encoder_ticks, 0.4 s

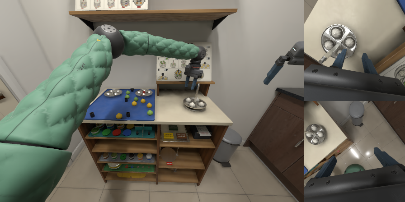R joints 139 69 -104 126 -76 99 -110, 571 -360 280, 33 -9 -94, -26 -97 0, 110. L joints 118 9 -115 73 123 -86 7, 862 -83 133, -6 7 -100, 74 67 0, 46. Torso joints 452. Base. Camera 149 17 397, 84 21 -49, 23 -97 -1
3630,2831,870,3484,1181,3180,802,110,3394,2153,741,2878,3447,1070,2132,46,452,0,0,2048

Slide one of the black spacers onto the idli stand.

3630,2832,871,3484,1181,3180,801,110,3405,2215,738,2958,3412,1039,1961,39,452,0,0,2048
